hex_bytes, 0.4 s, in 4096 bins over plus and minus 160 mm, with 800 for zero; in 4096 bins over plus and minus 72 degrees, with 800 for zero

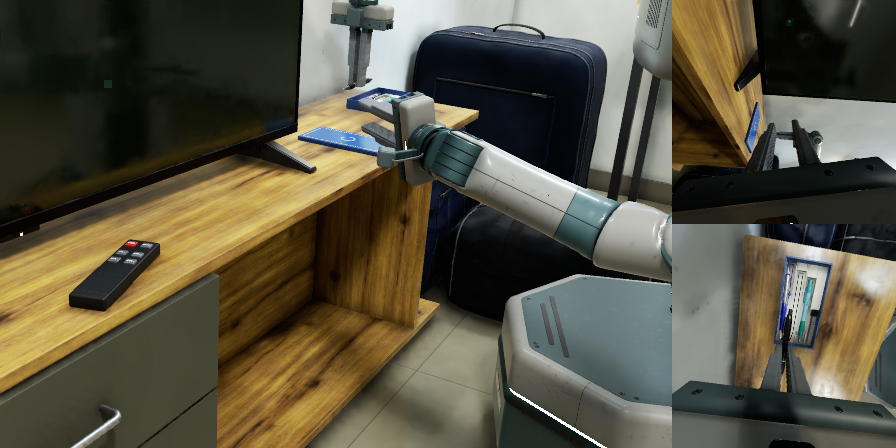R 71 387 1859, -1 100 0, 89 0 -46, 9. L 77 339 1354, -46 0 89, -19 -98 -9, 30. Base. Camera 453, 2 37 93, 100 -6 0

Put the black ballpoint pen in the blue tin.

A2385A8F8800800800FFF7FC801803800800800C4A800800800
